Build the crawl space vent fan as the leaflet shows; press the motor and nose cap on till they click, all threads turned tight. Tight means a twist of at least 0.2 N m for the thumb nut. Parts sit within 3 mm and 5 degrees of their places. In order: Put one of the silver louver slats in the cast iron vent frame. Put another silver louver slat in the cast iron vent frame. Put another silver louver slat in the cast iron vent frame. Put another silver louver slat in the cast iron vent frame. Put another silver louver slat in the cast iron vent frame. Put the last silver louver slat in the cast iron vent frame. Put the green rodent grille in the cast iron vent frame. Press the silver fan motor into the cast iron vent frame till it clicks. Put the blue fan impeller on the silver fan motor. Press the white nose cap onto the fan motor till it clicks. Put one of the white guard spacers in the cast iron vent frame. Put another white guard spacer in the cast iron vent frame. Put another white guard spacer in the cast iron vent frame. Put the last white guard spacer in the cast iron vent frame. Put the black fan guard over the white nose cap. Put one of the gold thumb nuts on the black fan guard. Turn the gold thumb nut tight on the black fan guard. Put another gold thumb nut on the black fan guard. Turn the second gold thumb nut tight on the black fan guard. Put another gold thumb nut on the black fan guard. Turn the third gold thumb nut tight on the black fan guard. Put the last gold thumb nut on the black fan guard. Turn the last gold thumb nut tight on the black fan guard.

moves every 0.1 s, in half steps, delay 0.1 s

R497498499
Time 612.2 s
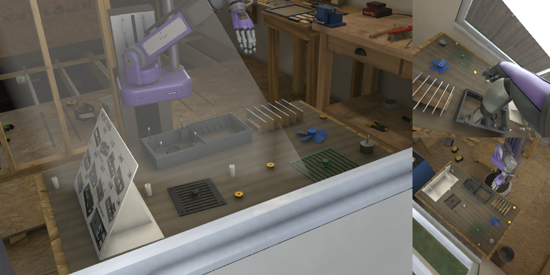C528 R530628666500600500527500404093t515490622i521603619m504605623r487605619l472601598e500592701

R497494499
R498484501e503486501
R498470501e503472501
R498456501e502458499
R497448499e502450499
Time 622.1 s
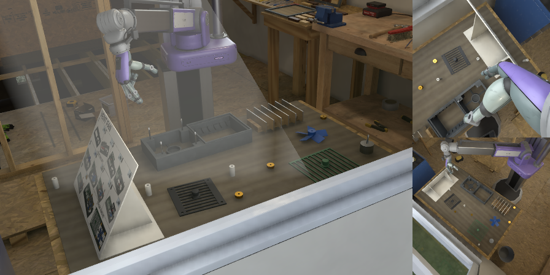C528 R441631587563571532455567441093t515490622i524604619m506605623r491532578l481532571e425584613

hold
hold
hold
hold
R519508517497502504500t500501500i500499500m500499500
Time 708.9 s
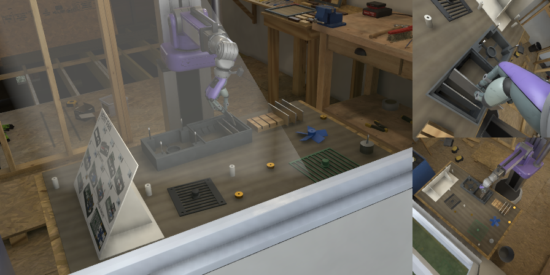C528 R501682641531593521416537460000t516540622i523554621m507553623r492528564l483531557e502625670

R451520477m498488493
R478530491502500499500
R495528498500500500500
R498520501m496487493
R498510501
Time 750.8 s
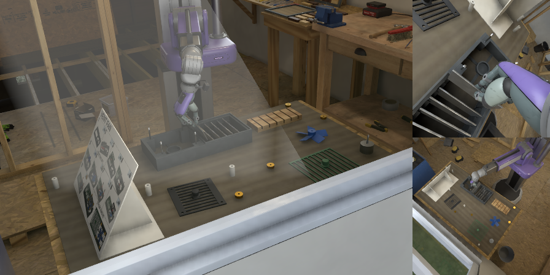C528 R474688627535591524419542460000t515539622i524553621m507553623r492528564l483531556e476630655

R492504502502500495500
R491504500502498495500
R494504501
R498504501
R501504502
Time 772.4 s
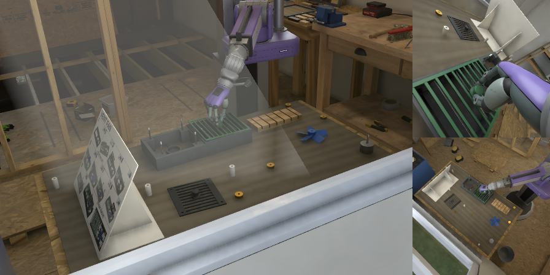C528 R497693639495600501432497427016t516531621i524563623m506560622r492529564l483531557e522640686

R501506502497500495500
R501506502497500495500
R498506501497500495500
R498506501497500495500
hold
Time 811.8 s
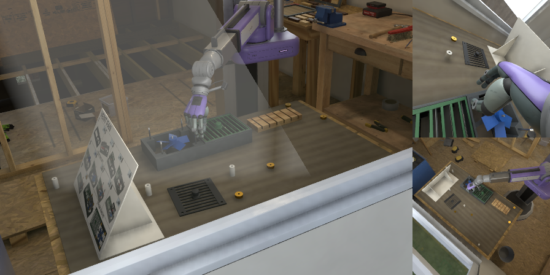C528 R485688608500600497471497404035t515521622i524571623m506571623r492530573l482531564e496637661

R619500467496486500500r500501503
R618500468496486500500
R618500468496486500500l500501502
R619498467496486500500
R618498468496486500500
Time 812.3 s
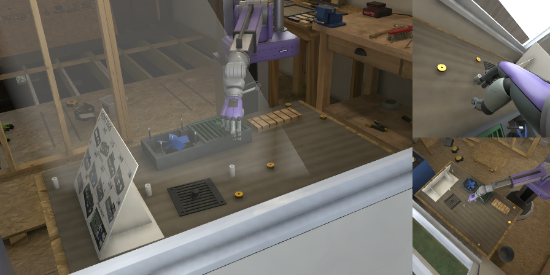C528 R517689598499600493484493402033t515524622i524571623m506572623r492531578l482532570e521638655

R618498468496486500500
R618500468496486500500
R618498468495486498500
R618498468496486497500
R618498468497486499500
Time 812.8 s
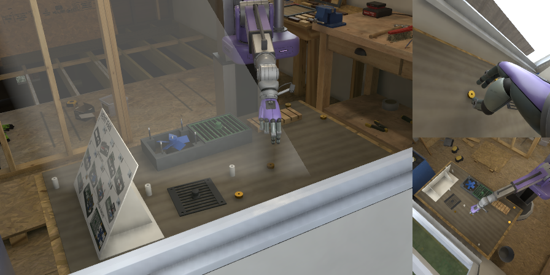C528 R550689590500599490497490401033t515524622i524571623m506572623r492531578l482532570e545639648

R615498467496486500500
R617498466495486498500
R616498469495486498500
R616498469495486498500
R616498469495486498500
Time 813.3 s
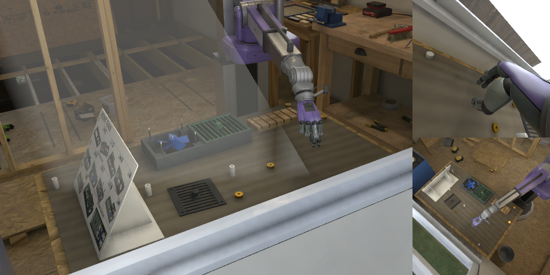C528 R582689580501599486510486401033t515524622i524571623m506572623r492531578l482532570e569640640

R615498467495486498500
R615498467495486498500
R615498467495486498500
R611500469496486500500
R586516476497490499500
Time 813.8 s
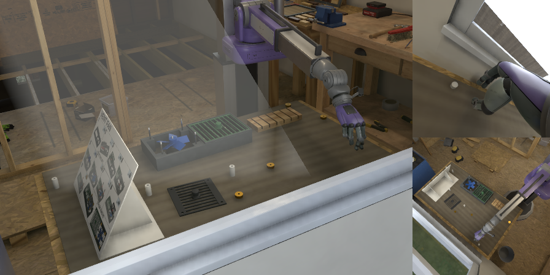C528 R615689571503598483522482404033t515524622i524571623m506572623r492531578l482532570e593642631

R559534485497494499500
R530544492497496499500
R508546498499498498500
R498534501
R496520502
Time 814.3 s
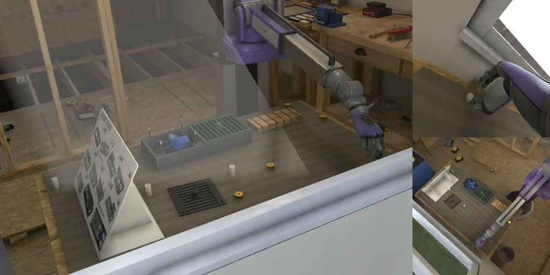C528 R626700568504598482526481405033t515524622i524571623m506572623r492531578l482532570e605650626

R496510502
R496504502
hold
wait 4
R496496502
hold
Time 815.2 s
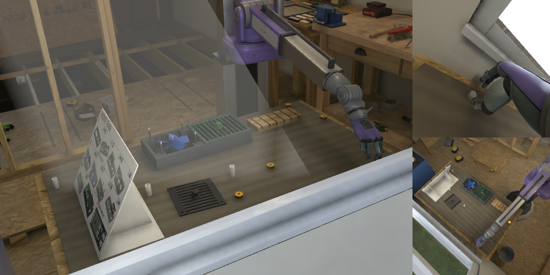C528 R626702568505598482526481405033t515524622i524571623m506572623r492531578l482532570e604653626

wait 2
R496504495502500499500
R496512491504500500500
R495520489
R497522493503500501500
R498524496
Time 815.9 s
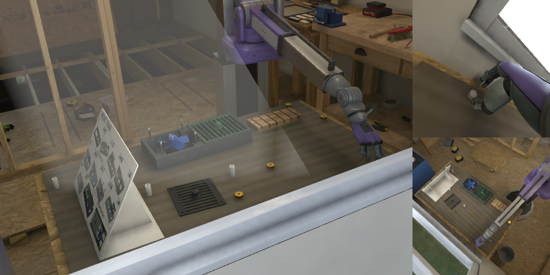C528 R625705567504599484526483405033t515524622i524571623m506572623r492531578l482532570e604655624

R501524497
R499520498
R499512498
hold
Rt500501500i500496500m500498500
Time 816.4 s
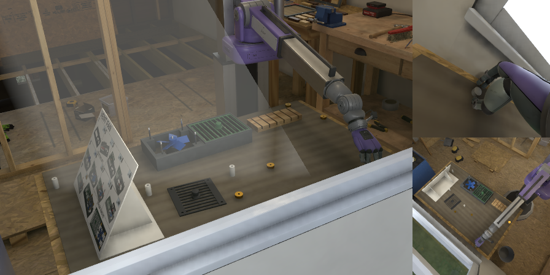C528 R625710566504599485526484405033t515524622i524571623m506572623r492531578l482532570e604660622

Rt500504500i500492500m500495500
hold
Ri500492499m500495500
Rt500503501i500494499m500495500
Rt500503500i500495499m500495500
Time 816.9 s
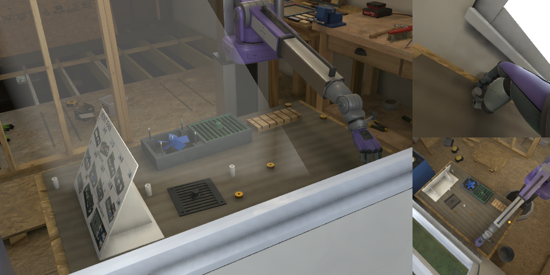C528 R625710566504599485527485405023t515526622i524563623m506567623r492531578l482532570e604660622

Rt500504500i500496499m500495500
Rt500499500i500501500m500495500
Ri500502500m500495500
Ri500503501m500495500
Ri500503501
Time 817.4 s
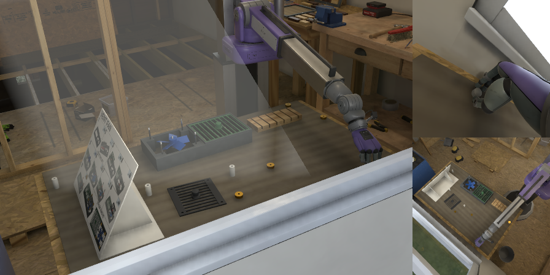C528 R625710566504599485526484405018t515527622i524561622m506559623r492531578l482532570e604660622

Rt501508499i499499500m500497499r500500499
Rt501515496i499495499m500495497r500499496l501499497
Rt502520494i498491498m500492495
Rt501517494i499493498m499491495r500499496l502499496
Rt501517495i499491498m499489495r500499496l502500496
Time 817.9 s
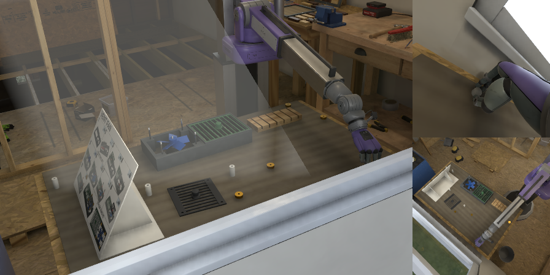C528 R625711565504599485526484405015t516530621i523561623m506558623r492531576l482532568e604660622

Rr500499496l502500496
Rr500499496l501499496
Rr500499496l501499496
R498498501
R498478501r500499496l500500497
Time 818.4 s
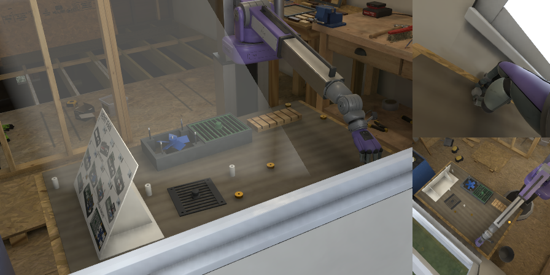C528 R625710565504599485526484405013t515530621i524560622m506557623r492529571l484530562e604660622

R498452501t501517494r500499496
R499424503t500513496i499496499m500494497r500499496l500500498
R497414504r500500496l500501498
R498424501
R498446501t501513496
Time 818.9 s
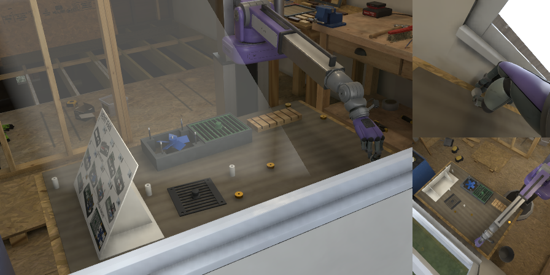C528 R625697566504599485526484405014t515529622i524560622m506557623r492528566l483530558e604648622

R498472501r500501498
R498488501
R498496501
hold
hold
B500495500
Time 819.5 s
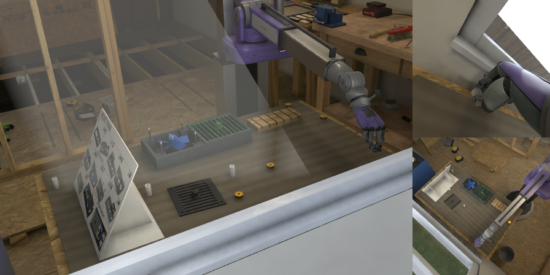C528 R626690565504599485526484405014t515529622i524560622m506557623r492529564l483531556e604642622

B500486500
B500476500
B501467500
B501459500
B501451500
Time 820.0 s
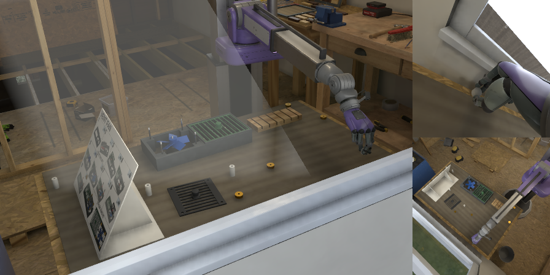C528 R614690562504599485526484405014t515529622i524560622m506557623r492529564l483531556e595642619

B501444500
B501438501
B501435501
B501433500
B501433500
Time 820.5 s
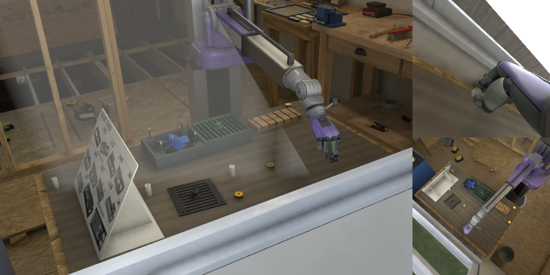C528 R583690553504599485527484405014t515529622i524560622m506557623r492529564l483531556e565642611

B501433500
B501435500
B501437500
B501443500
B501450500
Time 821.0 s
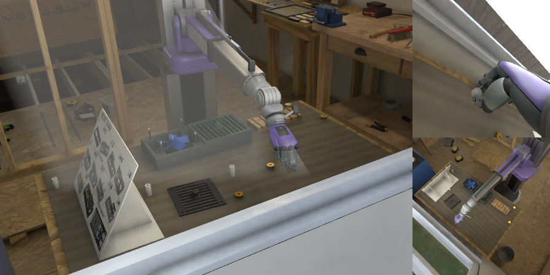C528 R549690543504599485527484405014t515529622i524560622m506557623r492529564l483531556e531642601

B501458500
B500465500
B500474500
B500485500
hold
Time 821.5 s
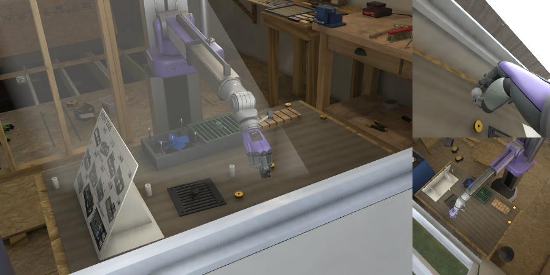C528 R530689537504599485527484405014t515529622i524560622m506557623r492529564l483531556e510642595

Rt502513496r499500498
hold
hold
R496494502
R495476504
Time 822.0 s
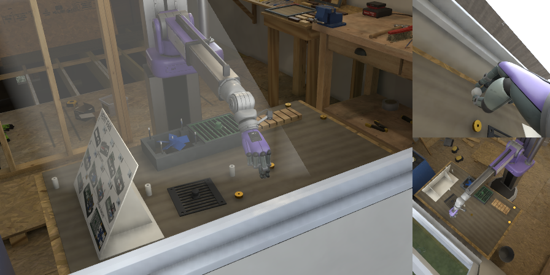C528 R530690537504599485527484405014t515529622i524560622m506557623r492529564l483531556e509642594

R490460511500498500500
R466462536500490500500
R442472559500482500500
R426484576500478500500t501514495m499493498r500500499
R418494584500478500500t502516494i499494498m499492497
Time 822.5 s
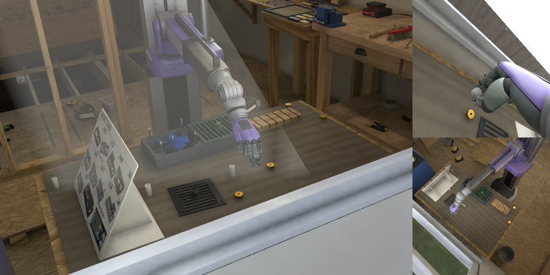C528 R522682546505599485535484408014t515529622i524560622m506557623r492529564l483531556e501636601

R417500586502478499500t502518493i499493498
R415500587502476499500i498492498m500491496
R415500587502474499500t501517494i498491498
R417498586502476499500
R416498585503476501500
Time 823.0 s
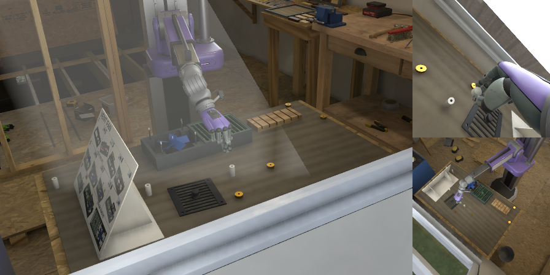C528 R500682569508599486554484418013t516531621i523561623m506557623r492529564l483531556e476635620

R415498587501476502500
R417500586500476500500
R417500586502476499500
R415500587503474501500
R417500586503474501500
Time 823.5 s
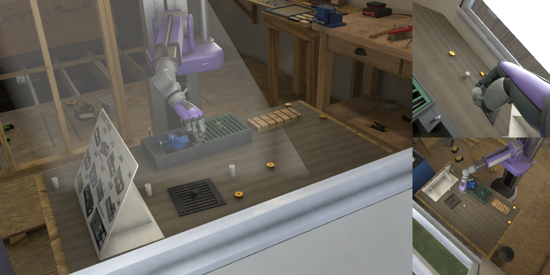C528 R478682592511599488571483432013t516530621i523561623m506557623r492529564l483531556e452635638

R417500586503476501500
R416500585503476501500
R426502576503478501500
R438508565503482501500
R460522541503488501500
